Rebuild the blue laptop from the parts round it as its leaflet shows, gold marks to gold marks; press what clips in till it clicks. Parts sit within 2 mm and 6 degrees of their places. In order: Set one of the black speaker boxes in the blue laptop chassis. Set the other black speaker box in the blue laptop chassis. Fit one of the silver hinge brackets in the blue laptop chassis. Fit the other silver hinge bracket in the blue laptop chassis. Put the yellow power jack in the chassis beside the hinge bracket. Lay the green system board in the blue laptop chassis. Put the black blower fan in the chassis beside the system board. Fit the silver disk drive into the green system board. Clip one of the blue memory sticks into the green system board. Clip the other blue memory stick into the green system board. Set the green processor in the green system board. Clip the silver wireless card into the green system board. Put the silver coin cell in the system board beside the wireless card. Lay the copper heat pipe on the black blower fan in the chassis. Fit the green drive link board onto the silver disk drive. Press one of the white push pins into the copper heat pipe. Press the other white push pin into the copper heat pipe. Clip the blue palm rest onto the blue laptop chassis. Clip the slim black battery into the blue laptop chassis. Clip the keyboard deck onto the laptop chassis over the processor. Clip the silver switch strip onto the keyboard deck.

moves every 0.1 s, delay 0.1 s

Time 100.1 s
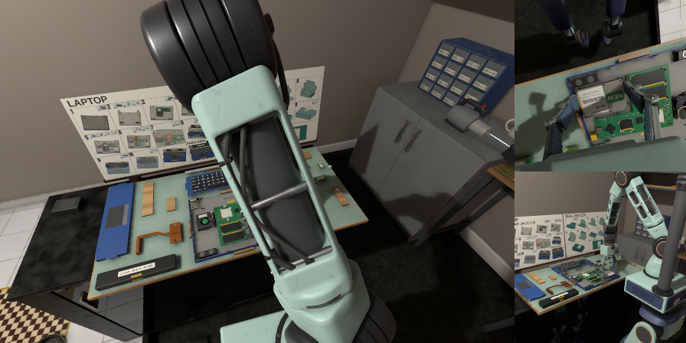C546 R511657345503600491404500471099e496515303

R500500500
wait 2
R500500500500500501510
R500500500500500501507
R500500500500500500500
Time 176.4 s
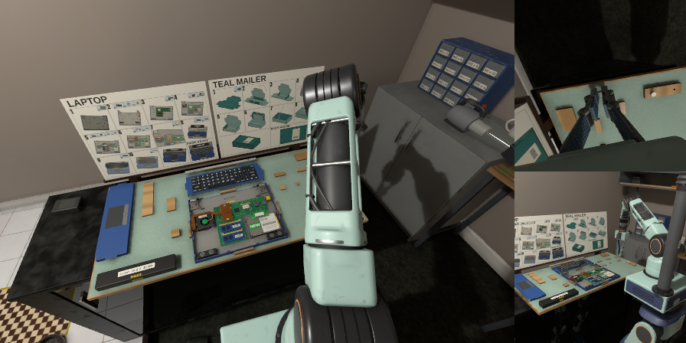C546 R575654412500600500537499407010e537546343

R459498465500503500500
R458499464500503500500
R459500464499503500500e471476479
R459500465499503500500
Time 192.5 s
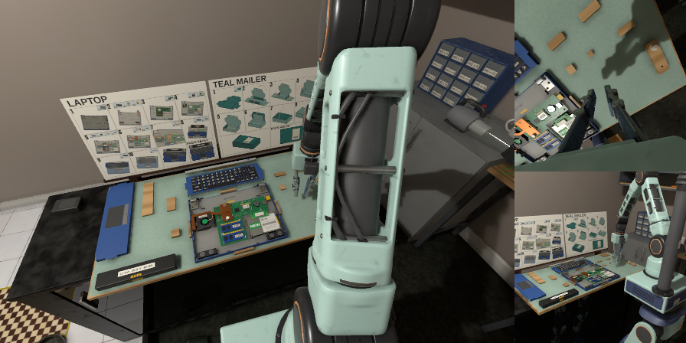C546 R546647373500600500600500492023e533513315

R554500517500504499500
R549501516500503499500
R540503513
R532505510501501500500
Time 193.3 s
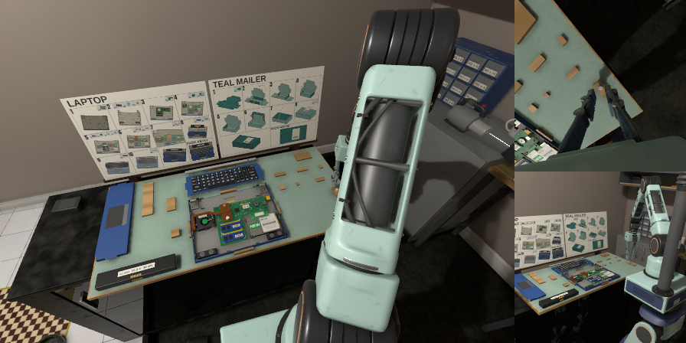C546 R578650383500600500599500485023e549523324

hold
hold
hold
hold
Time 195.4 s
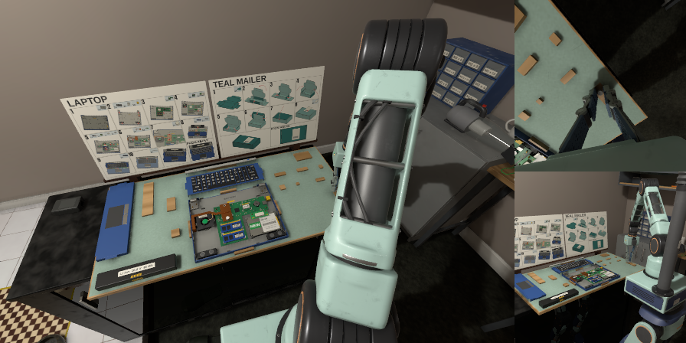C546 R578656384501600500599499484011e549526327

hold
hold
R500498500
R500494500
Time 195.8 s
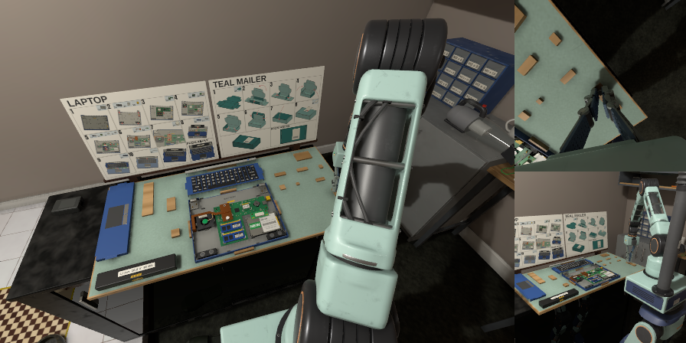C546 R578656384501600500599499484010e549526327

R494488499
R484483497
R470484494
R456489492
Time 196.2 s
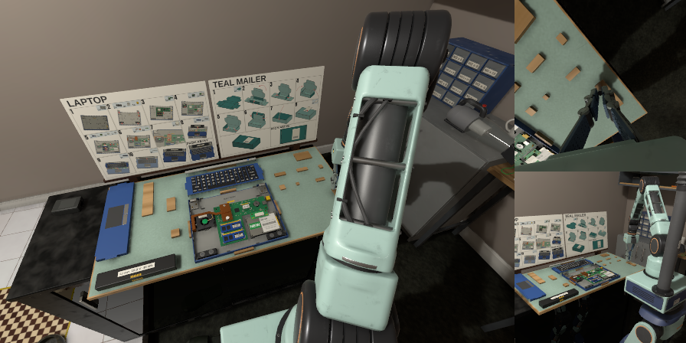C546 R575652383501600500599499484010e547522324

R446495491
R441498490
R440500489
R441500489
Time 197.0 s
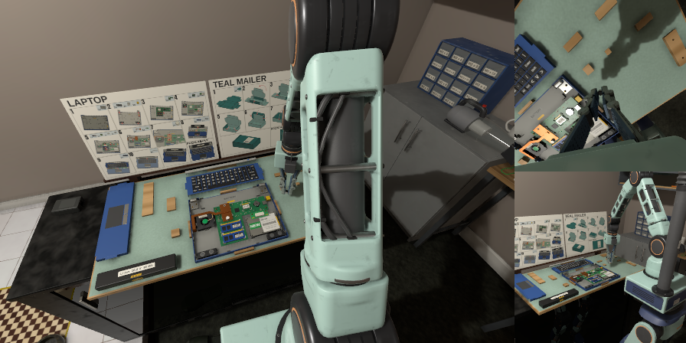C546 R528649375501600500599499484010e523514315

R441501489
R441501490
R442500490
R445500490
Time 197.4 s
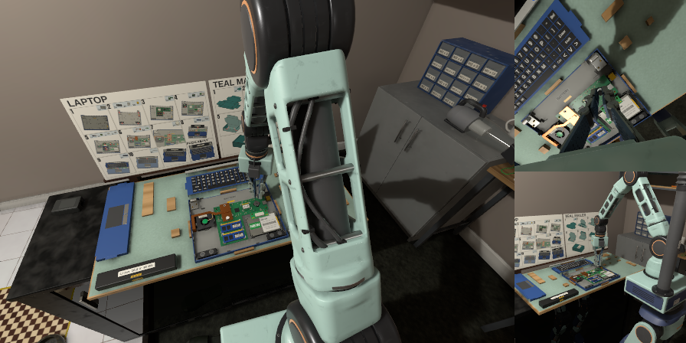C546 R502649370502600500599499484010e512514312

R453501492
R462502493
R473504495
R485505497
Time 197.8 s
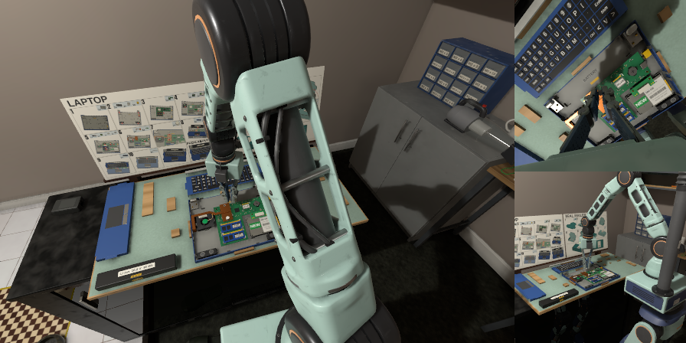C546 R481649366502600500599498484010e502516310

R493506499
R498505500
hold
hold
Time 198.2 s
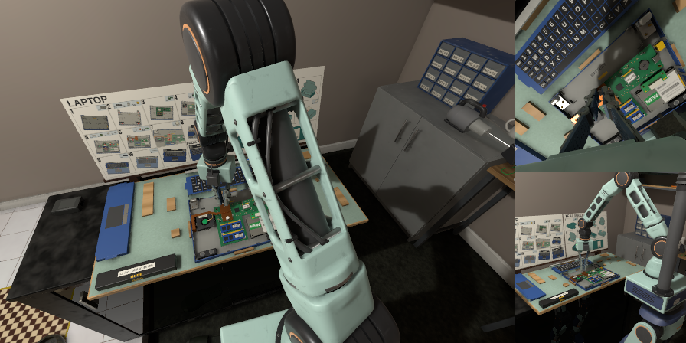C546 R477652365501600500599499484010e500517311

hold
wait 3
R500502500
R500504500
R500504500
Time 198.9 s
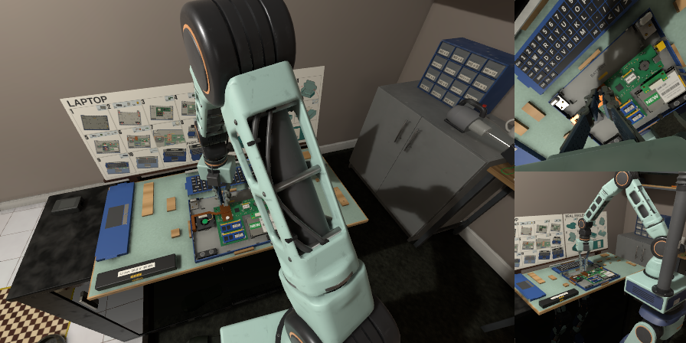C546 R477652365501600500599499484010e500517311

R501503500
hold
R500502501
R500503500
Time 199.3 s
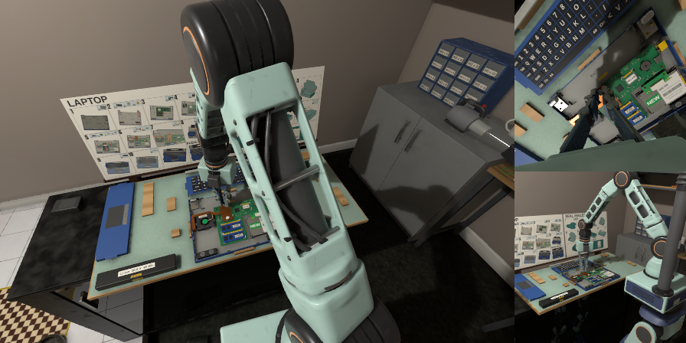C546 R477653365501600500599499484010e500518312

R500504500
R500505500
R500506501
R500507501
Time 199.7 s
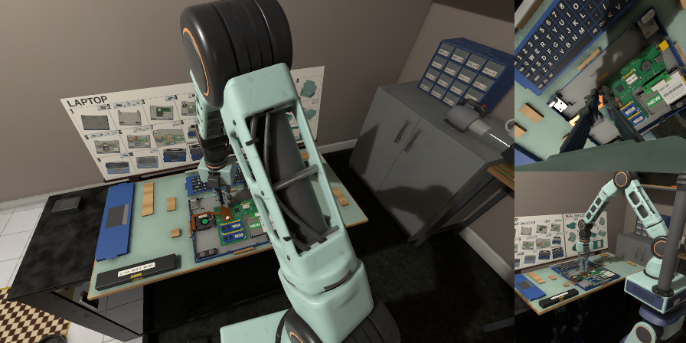C546 R477654366501600500599499484010e499518312

R500507500
hold
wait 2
R500503501
R500502500500500500510
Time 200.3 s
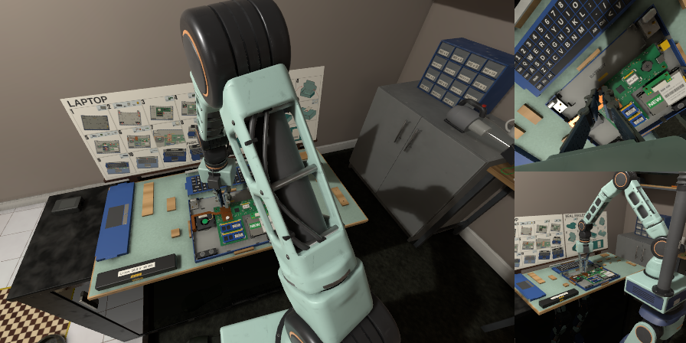C546 R477655366501600500599499484010e499519313

R500501500
hold
R500500500
hold
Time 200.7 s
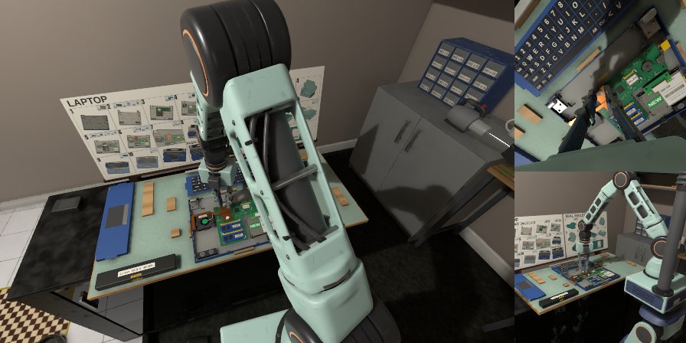C546 R477655365501600500599499484020e499519312

hold
R500496500
R498491500500500500540
R489486499500499500540
R477484498500498500540
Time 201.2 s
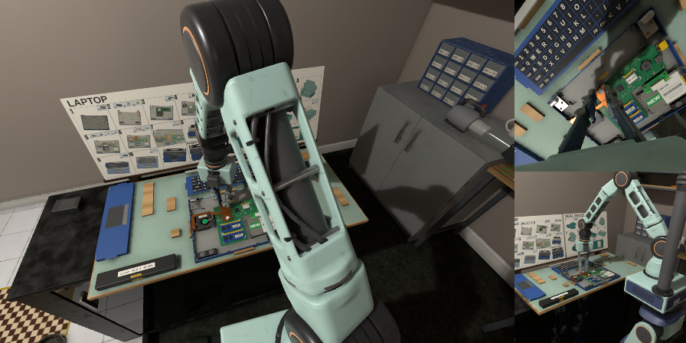C546 R476652365501600500599499484023e500518311

R461488496500496500540
R450494494500494500540
R442499493500492500540
R440500492500491500538
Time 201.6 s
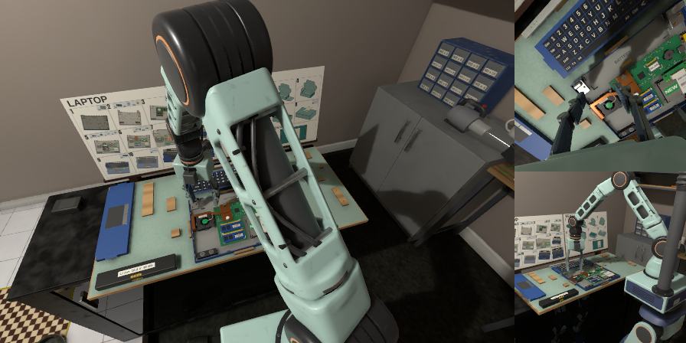C546 R458648363501600500600499492075e494519308

R439500492500490500500
R439500493500489501500
R438501493500489501500
R439501493500490501500
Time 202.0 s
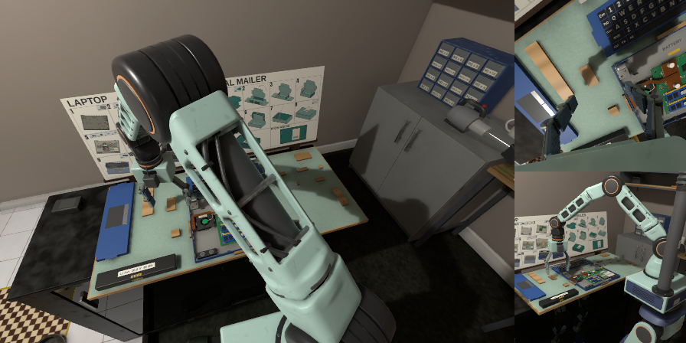C546 R431648360501600500600499507106e482527308

R439501492500490501500
R439500492500490501500
R442501493500491501500
R448503495500492501500
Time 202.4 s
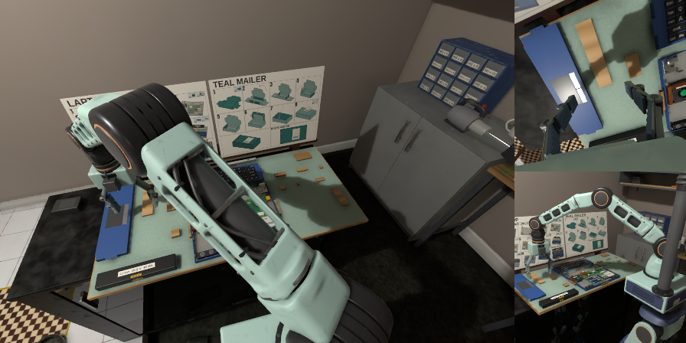C546 R405648357501600500597499522106e470540309

R458507496
R469510497501498501500
R482511499
R492510501
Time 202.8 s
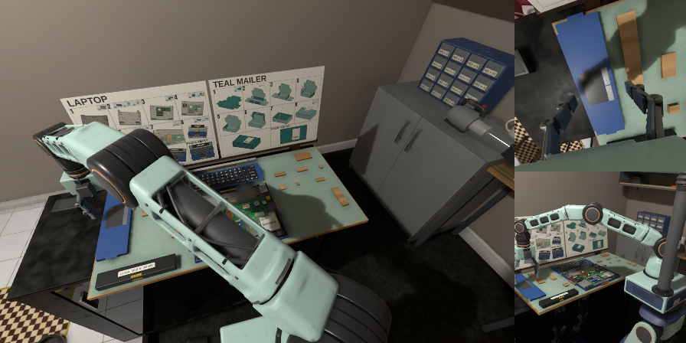C546 R389651355502600500596498528106e460557309

R497507501
R499504500
hold
R500500500
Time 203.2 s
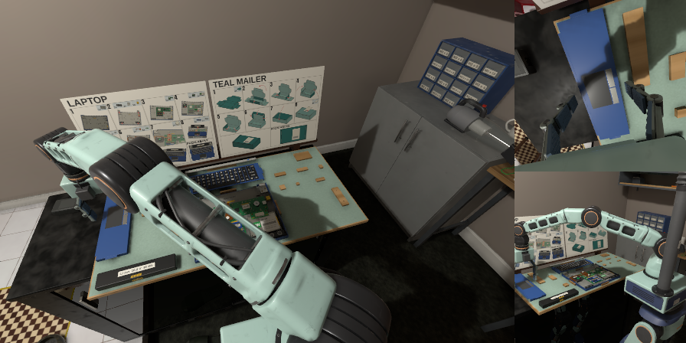C546 R388654355501600500596499528106e458561309

hold
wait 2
R500504501
R499508501
R499510501499500501500
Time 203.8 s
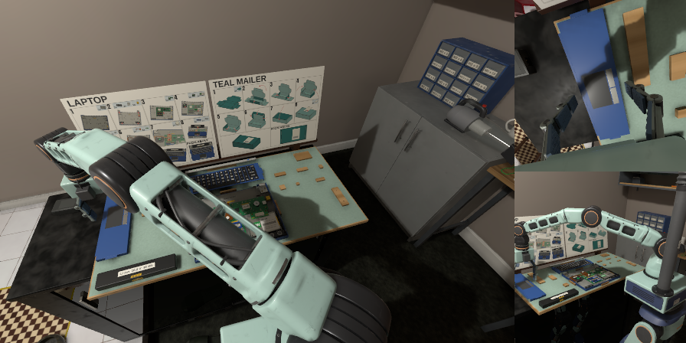C546 R387655355501600500596499528106e458561309

R499508501
R501506500500500500500
R500504500
R500503500
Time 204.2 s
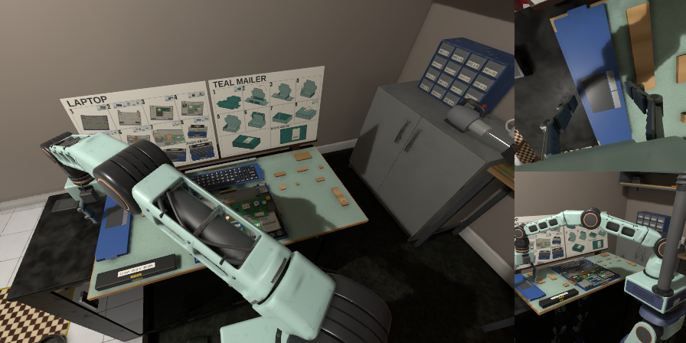C546 R387658355500600500596500528106e458563310

hold
hold
hold
R500500500500500500474
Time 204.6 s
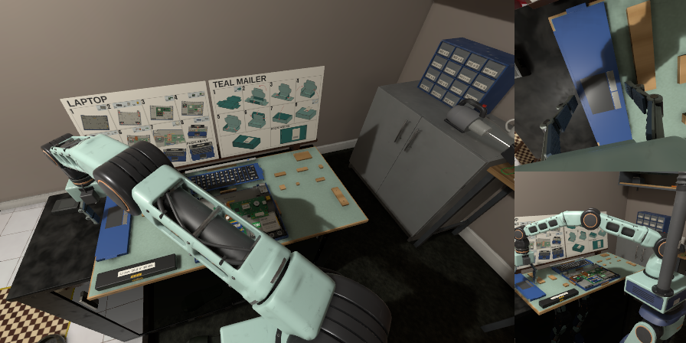C546 R387659355500600500596500528106e458564310

hold
hold
hold
hold
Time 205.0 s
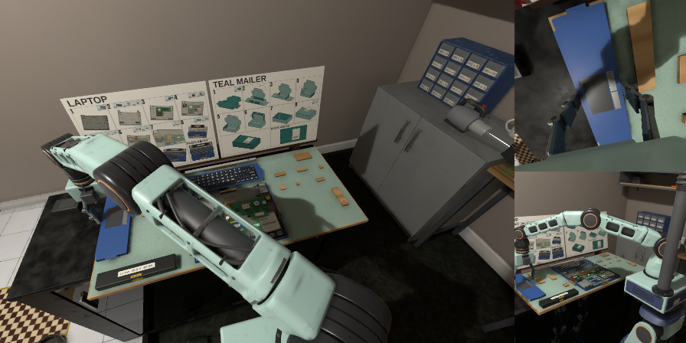C546 R387659355500600500596500528090e458564310

hold
R500498499
R501495497
R504491491
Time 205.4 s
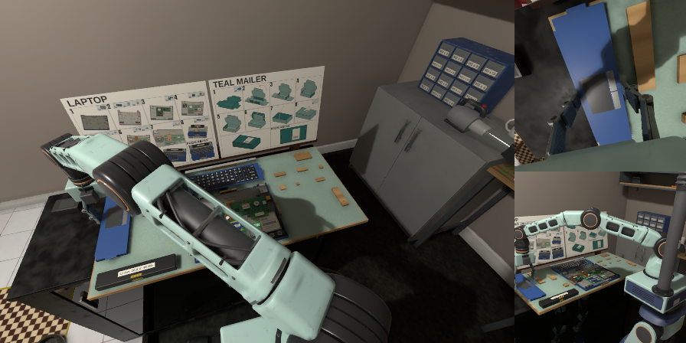C546 R387659355500600500596500528089e458564310

R511488483
R523482482500502500500
R537477488500506500500
R548480493499513500500
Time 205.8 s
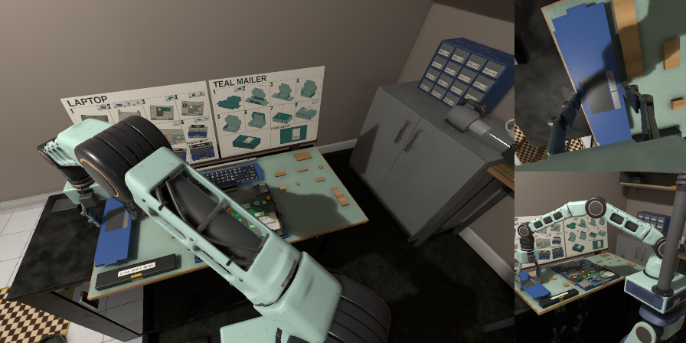C546 R395653349500600501597500526089e462550306

R554489493499521499500
R555497493499526498500
R555499494499528498500
R556500495499529499500
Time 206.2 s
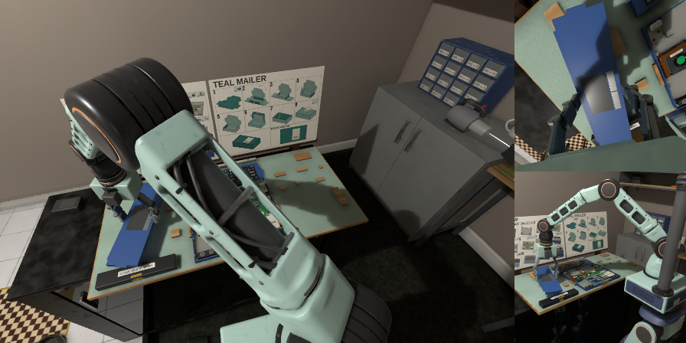C546 R417648346500600500600501494089e473530301

R556500494500529499500
R556500494500529499500
R554500494499529499500
R555500494499529499500
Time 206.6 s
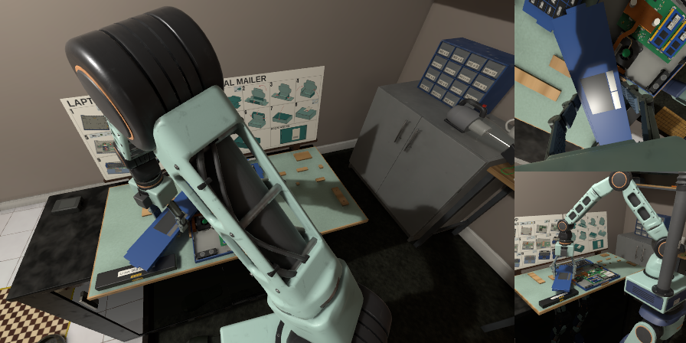C546 R442648344499600500587501451089e483519296

R554500494500528499500
R555500494500529499500
R555500494499529499500
R552500495499526499500
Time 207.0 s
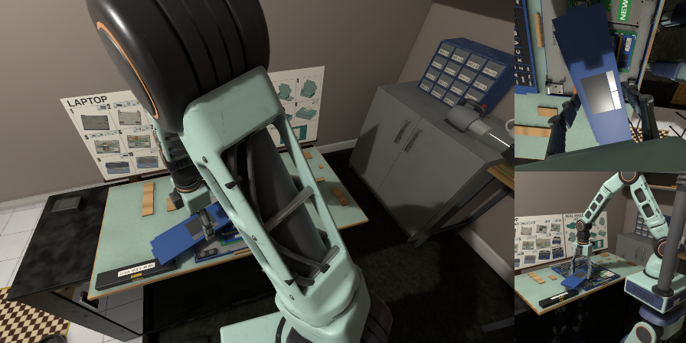C546 R466648341499600500558501418089e493511293

R551500495500523499500
R546501495500517499500
R537504496500510499500
R525508497
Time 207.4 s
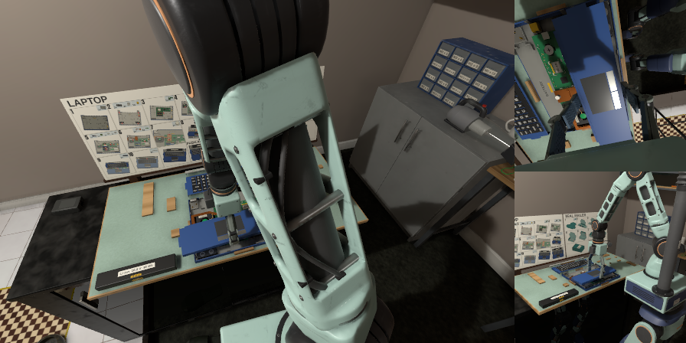C546 R486649339499600500530500405089e501507291

R513509498500501499500
R505508499
R502505500
R500503500
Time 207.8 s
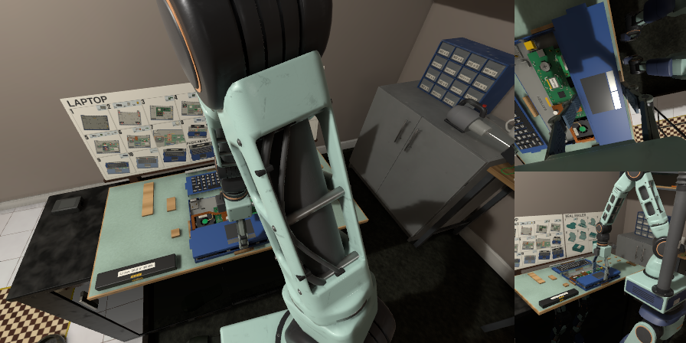C546 R492653338500600500528500404089e502507293

hold
hold
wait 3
R500502499
R500504499
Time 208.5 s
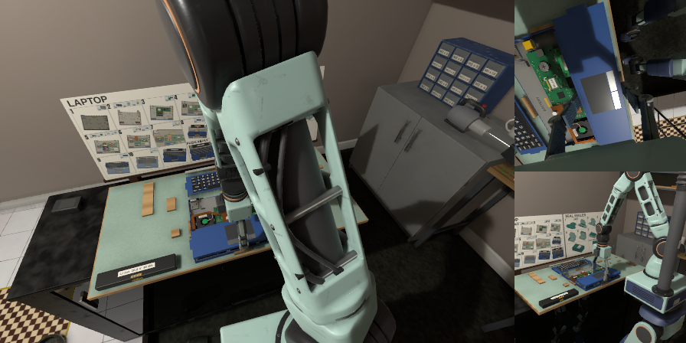C546 R492653338500600500529500404089e502508294

R500505499
R500504499
R501503499
R500502500
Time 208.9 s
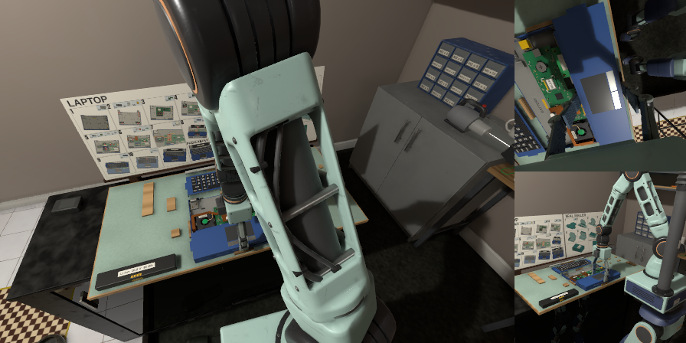C546 R492655337500600500529500404089e501509295

hold
hold
R500501500
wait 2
R500503500
R500506500
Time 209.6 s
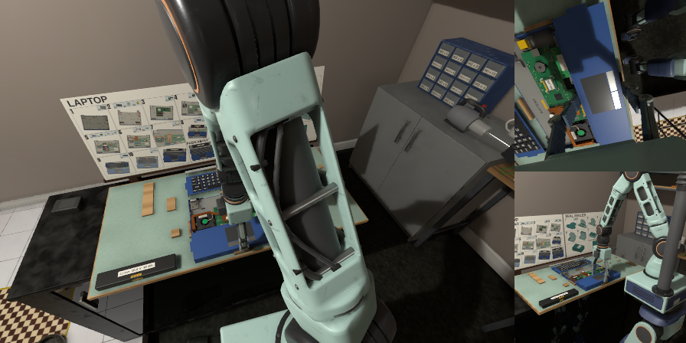C546 R492655338500600500529500404089e501509296

R500508500
R500511500
R500513500
R500514500
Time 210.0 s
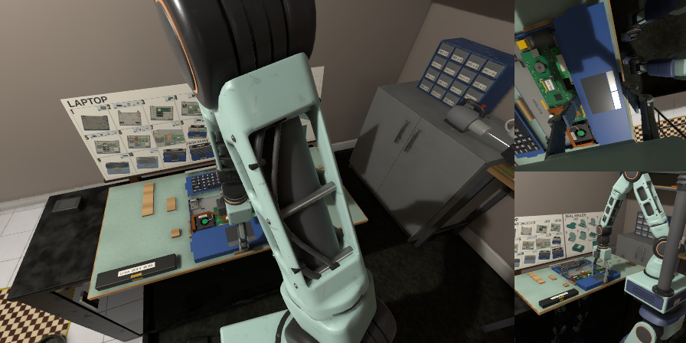C546 R491656338500600500529500404089e500509297

hold
hold
hold
R500506500
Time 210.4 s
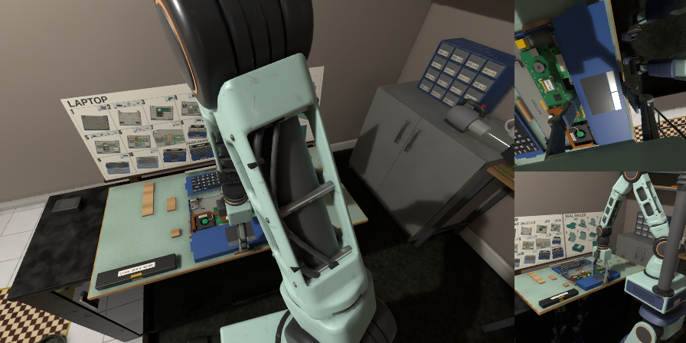C546 R491657338500600500529500404089e500510298

R500502500500500500512
R500501500
hold
hold
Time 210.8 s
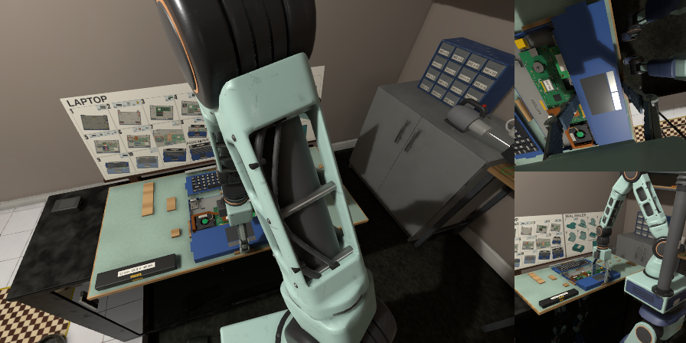C546 R492657337500600500529500404102e501509297

R500499500
hold
hold
hold
R500496500
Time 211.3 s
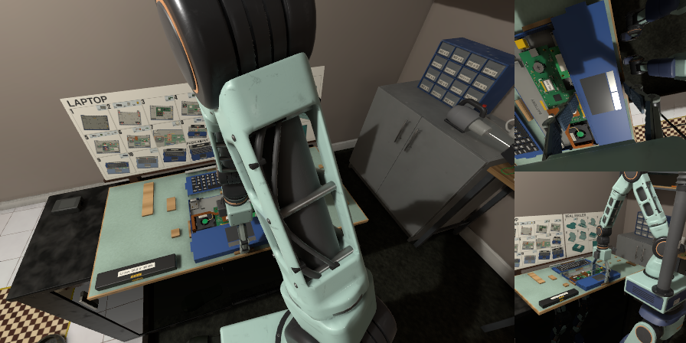C546 R492656337500600500529500404101e501509297

R498491500
R491484497
R481481492500500500460
R466483486500500500460
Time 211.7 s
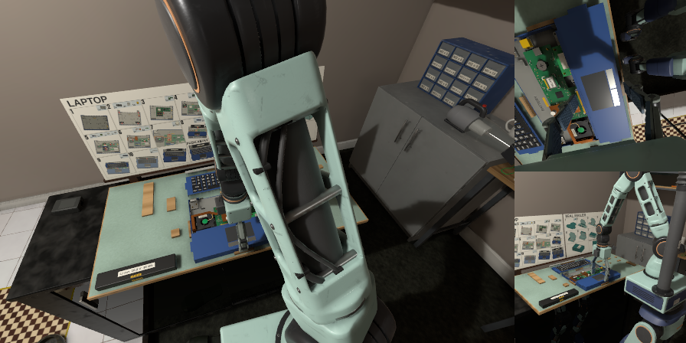C546 R490653337500600500529500404102e502507293

R454489482500500499460
R448495480500500499466
R448499479
R447500478499500501500
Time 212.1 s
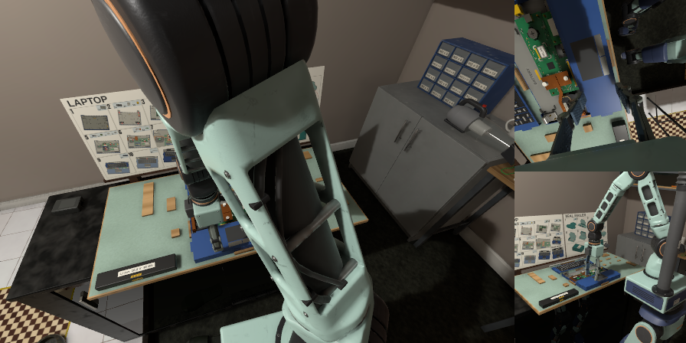C546 R473647330501600501529500404061e497506284

R447501478
R447501479
R448500479e475511486
R449500480
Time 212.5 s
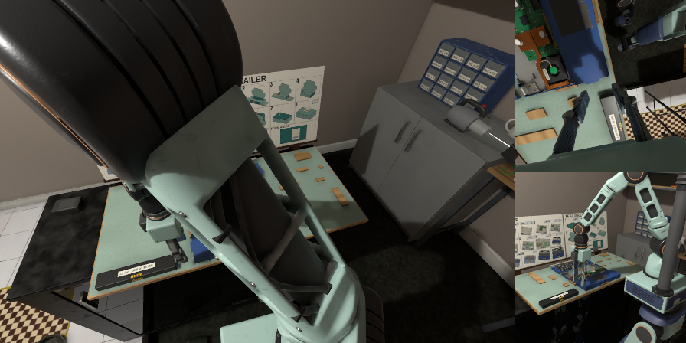C546 R449647320501600500529500404054e487510279

R453501481
R461502484
R469502488
R480504493
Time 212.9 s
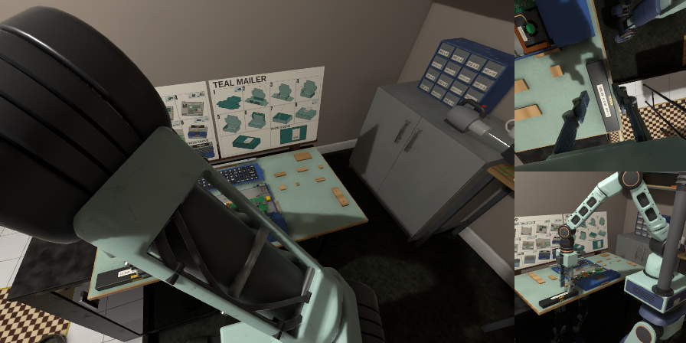C546 R429648312501600500529500404054e477516273

R490507496
R497506499
R499503500
R500501500
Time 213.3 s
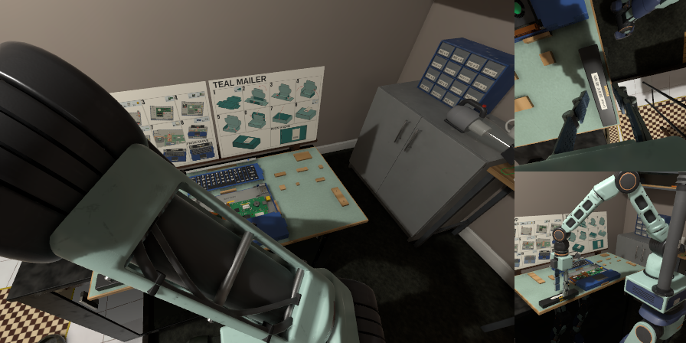C546 R423650310501600500529500404054e473519273

hold
hold
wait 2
R500505501
R500509501500501500500
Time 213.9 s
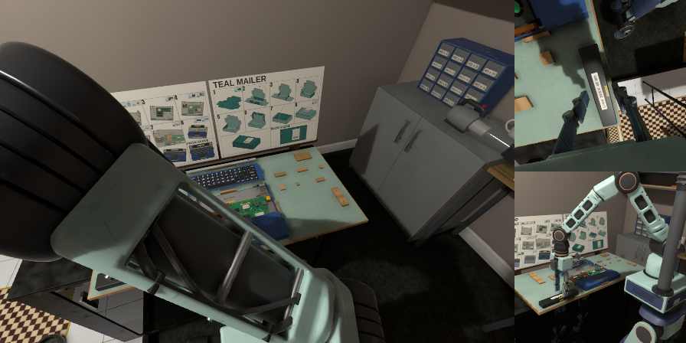C546 R423650310500600500529500404054e474519273

R500510500
R500509499
R500508500
R500505501
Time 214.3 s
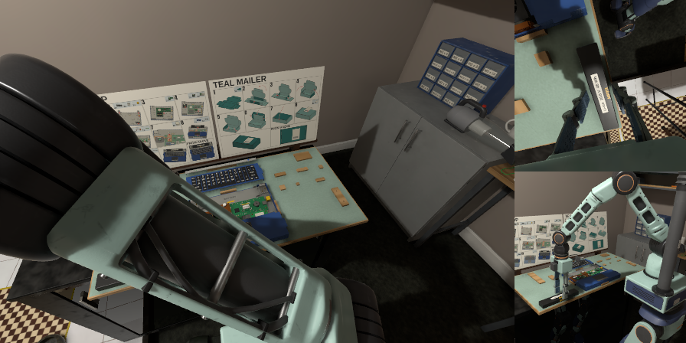C546 R423654310500600500528500404054e471521273

R500502500
hold
hold
hold
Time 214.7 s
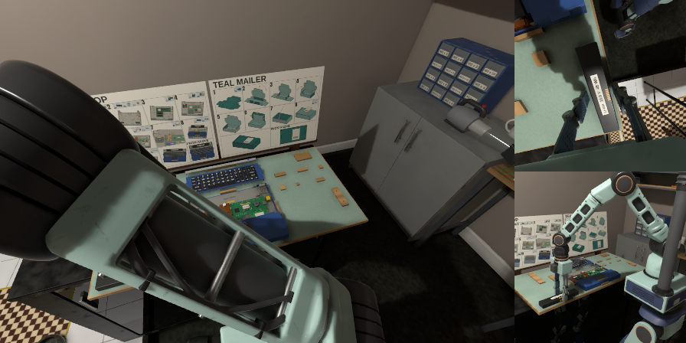C546 R423656310500600500528500404054e471521274

R500500500500500500478
hold
hold
hold
hold
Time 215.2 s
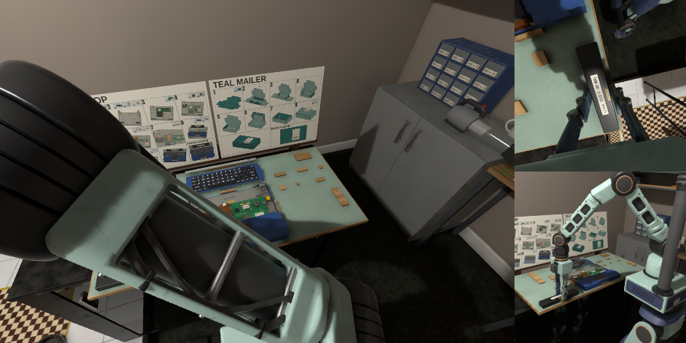C546 R423656310500600500528500404042e471521274

hold
R500498500
R500494501
R503486504
